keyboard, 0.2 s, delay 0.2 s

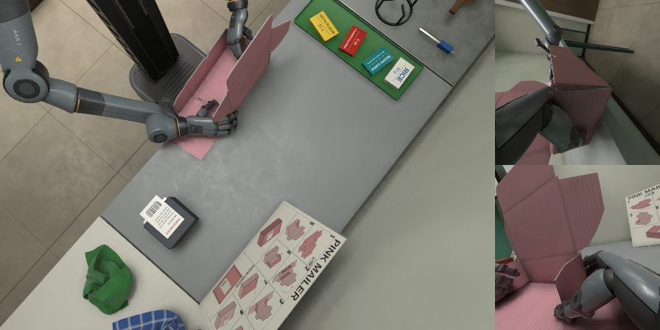R -76 991 318, 57 52 63, 82 -30 -50, 70, tips 30 5 125, 28 95 124, 6 90 125, -17 100 120. L 15 974 519, 61 69 -39, 54 0 84, 24, tips 17 -28 122, 26 -69 124, 6 -68 124, -16 -87 121. Base. Camera 1011, 1 99 13, 100 -1 0

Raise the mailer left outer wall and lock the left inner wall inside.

R> x15 L> d1 f2 w1 x19 thumb 0 -2 -1 index 0 1 0 ring 0 2 0
